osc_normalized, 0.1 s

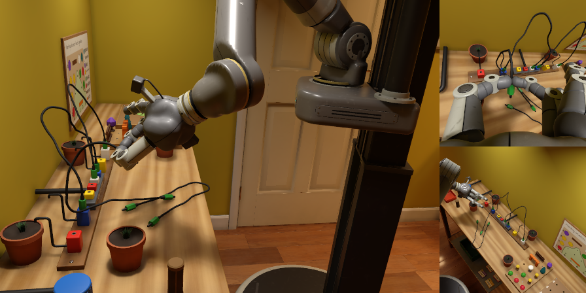R 504 435 210, 81 -13 -57, 7 -95 30, 0, tips 0 -14 158, 30 107 170, 0 7 161, -30 107 170. Camera 190 1060 481, 17 -92 -35, -98 -20 6

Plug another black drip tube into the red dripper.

[0.084, 0.098, -0.090, 0.131, -0.096, -0.085, 1.00, 0.000, 0.000, 0.000, 0.000, 0.000, 0.000, 0.000, 0.000, 0.000, 0.000, 0.000, 0.000]
